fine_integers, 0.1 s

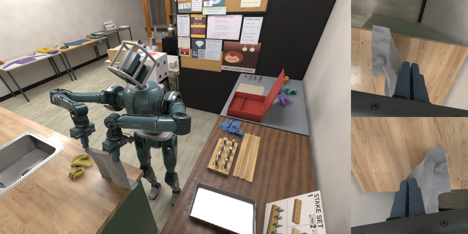R 426 -161 358, 28 -4 -96, -95 14 -28, 2. L 455 59 355, 28 -5 -96, 95 -14 28, 2. Base. Camera 844 551 1005, -74 -30 -61, -33 94 -7
42564,-16144,35820,-19243,22235,-3194,206,45453,5865,35494,22015,19047,2632,191,0,0,0

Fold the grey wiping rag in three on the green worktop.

43269,-16283,35217,-19196,22179,-3258,416,46159,5726,34891,21982,19001,2719,0,-4,3,1
